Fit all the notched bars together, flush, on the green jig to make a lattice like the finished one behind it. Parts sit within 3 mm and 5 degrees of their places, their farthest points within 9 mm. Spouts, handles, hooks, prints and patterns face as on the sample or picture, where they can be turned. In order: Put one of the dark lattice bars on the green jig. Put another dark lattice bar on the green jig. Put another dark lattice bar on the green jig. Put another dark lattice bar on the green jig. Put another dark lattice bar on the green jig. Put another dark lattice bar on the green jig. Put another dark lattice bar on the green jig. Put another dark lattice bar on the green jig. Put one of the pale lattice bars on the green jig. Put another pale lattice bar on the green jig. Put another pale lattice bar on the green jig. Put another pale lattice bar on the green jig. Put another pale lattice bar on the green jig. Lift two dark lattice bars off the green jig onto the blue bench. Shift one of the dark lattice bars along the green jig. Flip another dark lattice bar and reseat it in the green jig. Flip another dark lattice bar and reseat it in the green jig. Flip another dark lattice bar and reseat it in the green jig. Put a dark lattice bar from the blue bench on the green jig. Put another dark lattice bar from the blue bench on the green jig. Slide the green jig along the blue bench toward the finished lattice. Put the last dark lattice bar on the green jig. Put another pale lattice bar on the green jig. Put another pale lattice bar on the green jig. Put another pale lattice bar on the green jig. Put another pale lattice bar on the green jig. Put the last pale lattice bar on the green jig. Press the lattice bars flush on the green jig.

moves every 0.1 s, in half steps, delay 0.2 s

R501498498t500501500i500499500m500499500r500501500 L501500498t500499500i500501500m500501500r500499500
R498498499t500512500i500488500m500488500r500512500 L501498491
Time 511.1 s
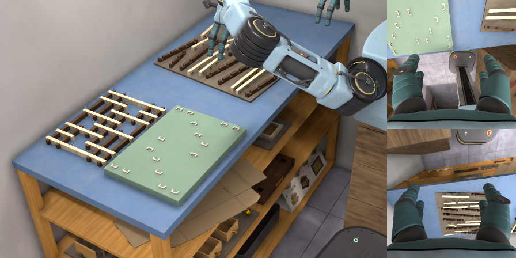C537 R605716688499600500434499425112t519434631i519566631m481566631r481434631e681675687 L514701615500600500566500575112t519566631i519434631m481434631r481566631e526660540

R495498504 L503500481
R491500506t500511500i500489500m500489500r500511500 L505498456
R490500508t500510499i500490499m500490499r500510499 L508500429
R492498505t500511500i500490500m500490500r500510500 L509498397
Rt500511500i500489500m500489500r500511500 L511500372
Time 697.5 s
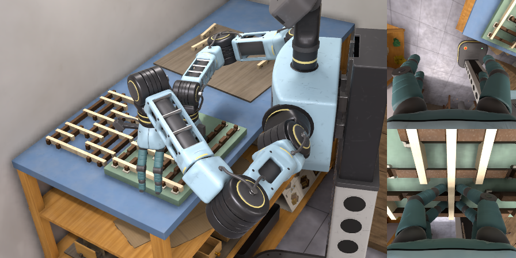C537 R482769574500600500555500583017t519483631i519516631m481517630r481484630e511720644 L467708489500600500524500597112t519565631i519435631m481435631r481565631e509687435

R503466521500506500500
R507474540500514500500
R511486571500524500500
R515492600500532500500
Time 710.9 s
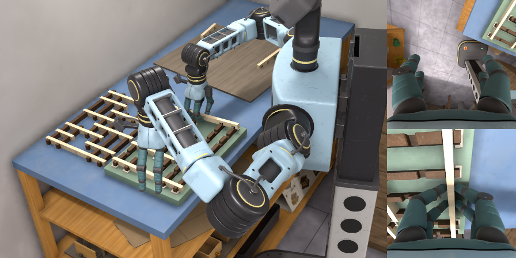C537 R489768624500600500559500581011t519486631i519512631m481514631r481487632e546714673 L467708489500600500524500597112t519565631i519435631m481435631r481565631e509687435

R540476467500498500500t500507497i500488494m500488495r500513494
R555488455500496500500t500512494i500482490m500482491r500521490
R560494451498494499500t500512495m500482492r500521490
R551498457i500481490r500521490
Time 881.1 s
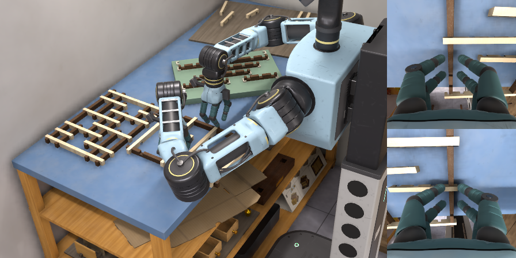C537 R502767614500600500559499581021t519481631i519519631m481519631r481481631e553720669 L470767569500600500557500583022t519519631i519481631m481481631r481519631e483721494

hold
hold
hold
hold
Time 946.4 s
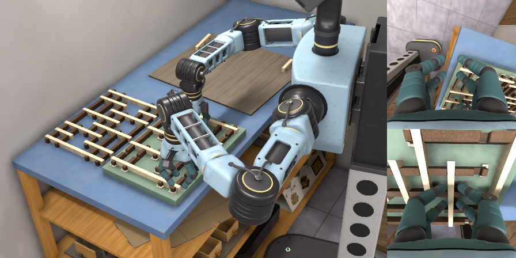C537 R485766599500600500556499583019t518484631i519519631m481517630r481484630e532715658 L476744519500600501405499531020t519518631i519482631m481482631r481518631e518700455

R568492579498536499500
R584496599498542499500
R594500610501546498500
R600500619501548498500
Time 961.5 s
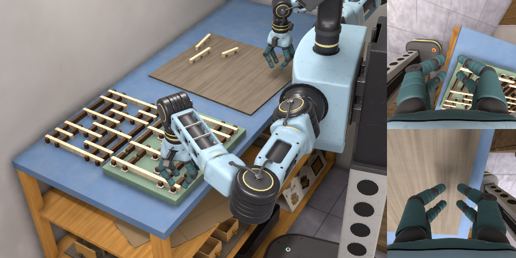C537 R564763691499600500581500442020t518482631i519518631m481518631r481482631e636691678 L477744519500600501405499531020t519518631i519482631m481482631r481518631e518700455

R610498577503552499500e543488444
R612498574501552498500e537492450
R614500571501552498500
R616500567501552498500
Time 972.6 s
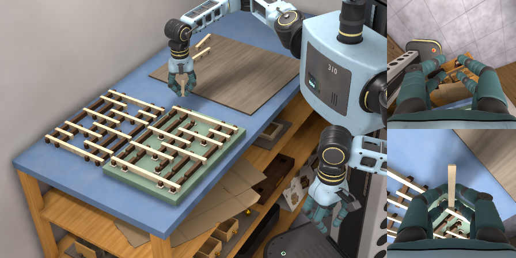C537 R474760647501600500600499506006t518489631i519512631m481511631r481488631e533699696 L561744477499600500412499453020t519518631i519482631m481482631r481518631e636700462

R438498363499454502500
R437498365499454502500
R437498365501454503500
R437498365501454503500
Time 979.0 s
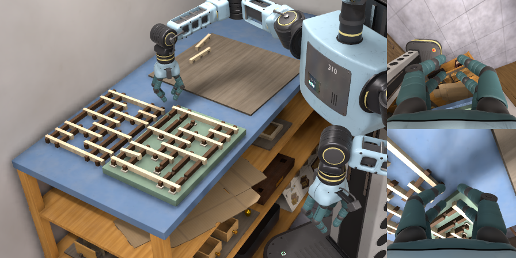C537 R464763651500600499598501519021t518482631i519518631m481518631r481482631e528702693 L561744477499600500412499453020t519518631i519482631m481482631r481518631e636700462

R548500647501544498500e587464527
R549498646500544500500
R551500647501544498500
R551500647501544498500
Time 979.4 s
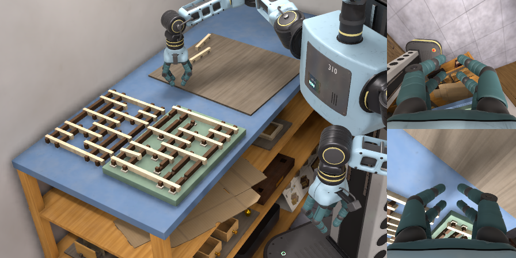C537 R472763673500600499600500495021t518482631i519518631m481518631r481482631e542694699 L561744477499600500412499453020t519518631i519482631m481482631r481518631e636700462

R551500647501544498500
R548498647502544501500
R549498646502544501500
R548500640503544499500e529498502
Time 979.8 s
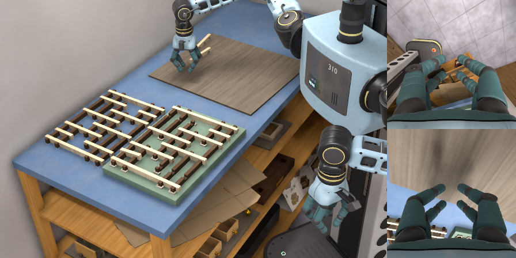C537 R479763696500600499596499471021t518482631i519518631m481518631r481482631e553690701 L561744477499600500412499453020t519518631i519482631m481482631r481518631e636700462

R546502629503542499500
R541508614503538499500
R534514595502532501500
R526518571500526500500
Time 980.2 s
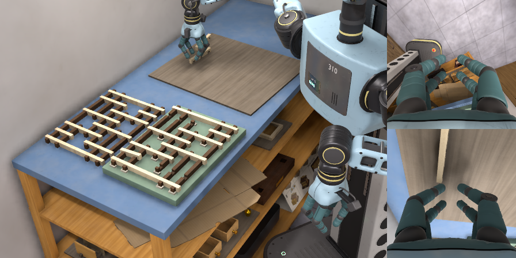C537 R486763718500600499586499449021t518482631i519518631m481518631r481482631e558689701 L561744477499600500412499453020t519518631i519482631m481482631r481518631e636700462

R519518552501518498500
R511514531503512499500
R507508519
hold
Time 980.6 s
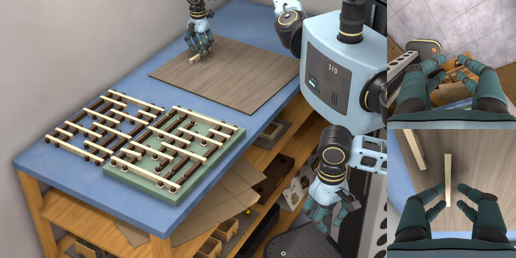C537 R491766731500600499577499437021t518482631i519518631m481518631r481482631e558690702 L561743477499600500412499453020t519518631i519482631m481482631r481518631e636700462

R503500502
R503500499500500500500
hold
hold
R498506499
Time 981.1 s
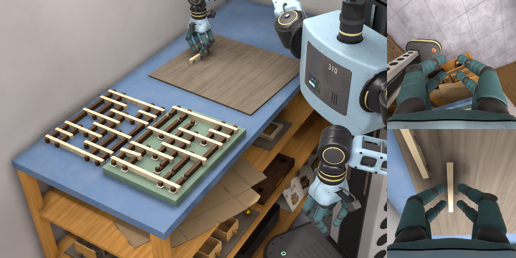C537 R492767734500600500576500434021t518482631i519518631m481518631r481482631e557690702 L561744477499600500412499453020t519518631i519482631m481482631r481518631e636700462

R497516501
R497526501
R498532499
R499528497
R501522498
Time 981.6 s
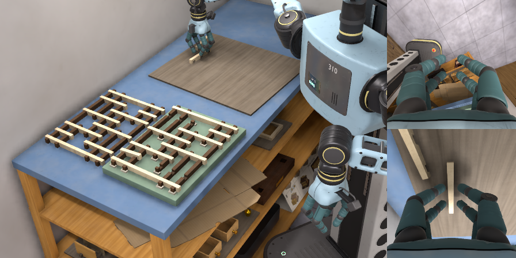C537 R491769734500600500576499434021t518482631i519518631m481518631r481482631e556691702 L561744477499600500412499453020t519518631i519482631m481482631r481518631e636700462

hold
hold
hold
R503500499t500504500i500495500m500495500r500505500
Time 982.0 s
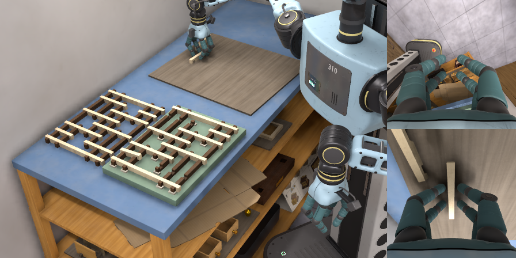C537 R491773734500600500576500435021t518482631i519518631m481518631r481482631e555692702 L561743477499600500412499453020t519518631i519482631m481482631r481518631e636700462

hold
Rt500504500i500495500m500495500r500505500
Rt500504500i500495500m500495500r500505500
Rt500504500i500495500m500495500r500505500
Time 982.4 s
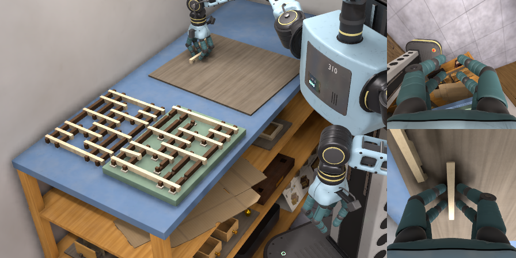C537 R491774734500600500576500435015t518484631i519516631m481515631r481485631e555692702 L561744477499600500412499453020t519518631i519482631m481482631r481518631e636700462

Rt500504500i500495500m500499500r500501500
Rt500502499i500495498m500495498r500505498
Rt500507496i500488494m500488494r500512494
Rt500511494i500481490m500481490r500519490
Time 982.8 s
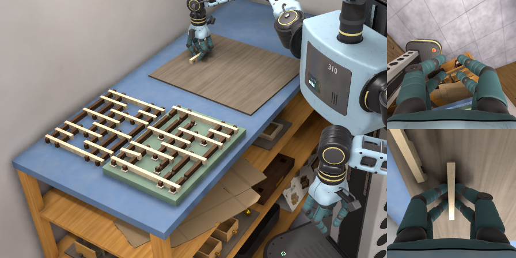C537 R491774734500600500576500435009t518487631i519512632m481513632r481487632e555692702 L561744477499600500412499453020t519518631i519482631m481482631r481518631e636700462

Rt500512494i500481490m500481490r500519490
R503496499t500511495i500482491r500518491
R503488499m500482491
R503478499
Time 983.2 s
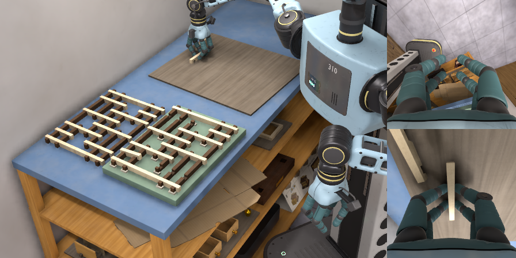C537 R491774734500600500576500435006t518488630i519511631m481511631r481489630e555692702 L561744477499600500412499453020t519518631i519482631m481482631r481518631e636700462

R502460497
R499444490500498500500
R497438475500494500500e522486500
R495440452500486500500e526488500
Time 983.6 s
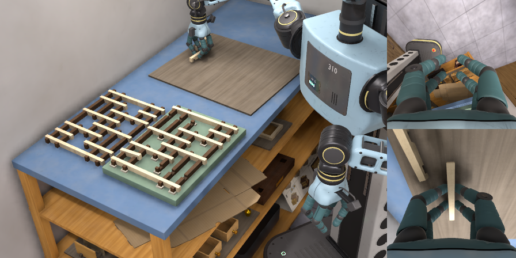C537 R491771734500600500576500435006t518488630i519511631m481511631r481489630e556691702 L561743477499600500412499453020t519518631i519482631m481482631r481518631e636700462

R491456421499478502500
R489470395499472502500
R485482374500466500500
R484490359500462500500
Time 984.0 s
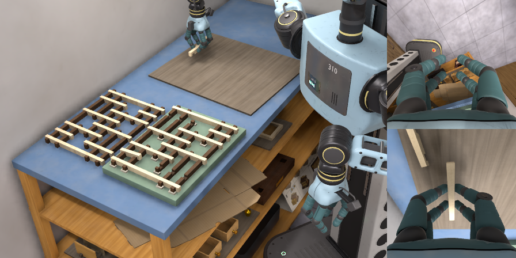C537 R490762728500600500579500439006t518488630i519511631m481511631r481489630e559689702 L561744477499600500412499453020t519518631i519482631m481482631r481518631e636700462

R482496351498460499500
R482498346497460501500
R482500346497460501500e474510500
R482500346497460501500e464518501
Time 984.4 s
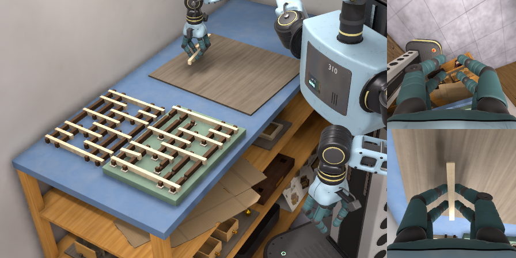C537 R487760707500600501589500455006t518488630i519511631m481511631r481489630e561686701 L561744477499600500412499453020t519518631i519482631m481482631r481518631e636700462

R482500346498458499500
R482498346498458499500
R482498346498458499500
R482498346497460501500
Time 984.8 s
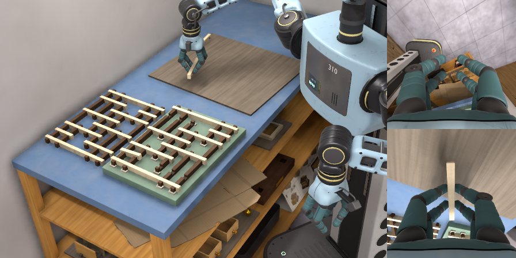C537 R484760684500600501597500475006t518488630i519511631m481511631r481489630e556688701 L561743477499600500412499453020t519518631i519482631m481482631r481518631e636700462

R483498344497460501500
R484500347497460501500
R484500347497460501500
R484498347499460502500
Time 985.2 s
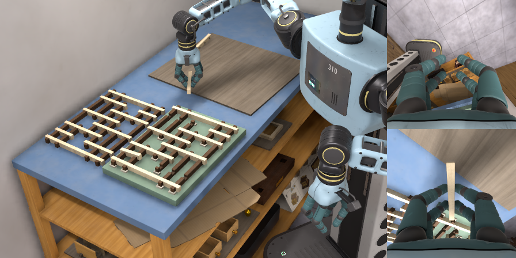C537 R481760660500600501600500497006t518488630i519511631m481511631r481489630e544693700 L561744477499600500412499453020t519518631i519482631m481482631r481518631e636700462

R484498347499460502500
R484498347499460502500
R483498349497458501500
R483498349497458501500e398550399
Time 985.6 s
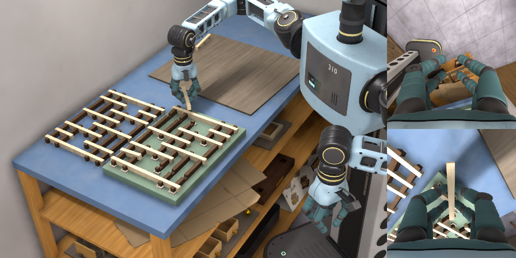C537 R478760636500600501598500519006t518488630i519511631m481511631r481489630e528702693 L561744477499600500412499453020t519518631i519482631m481482631r481518631e636700462

R483498349499460502500
R483498349499460502500
R484498347499460502500
R484498347499460502500
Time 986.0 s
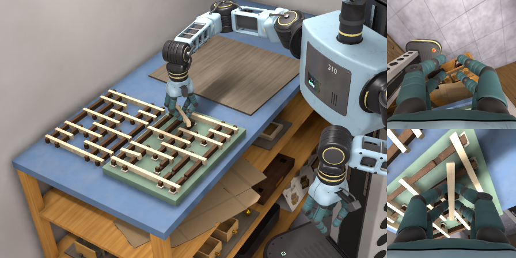C537 R474760612501600500592499540006t518488630i519511631m481511631r481489630e512711679 L561744477499600500412499453020t519518631i519482631m481482631r481518631e636700462

R483498349499460502500
R482498351499460502500
R485498357499460502500
R485500367499462502500
